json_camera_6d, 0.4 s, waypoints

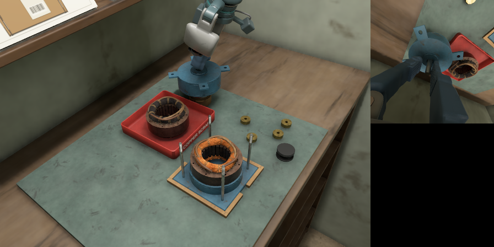R 33 -150 777, -27 62 74, -38 63 -67, 24. Camera 545, -6 -74 -66
{"arm": {"position": [0.033, -0.150, 0.777], "rotation": [0.886, 0.459, -0.067, -0.379, 0.634, -0.674], "gripper": 0.024}}

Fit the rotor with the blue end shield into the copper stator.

{"arm": {"position": [0.034, -0.148, 0.779], "rotation": [0.887, 0.456, -0.065, -0.379, 0.640, -0.669], "gripper": 0.000}}
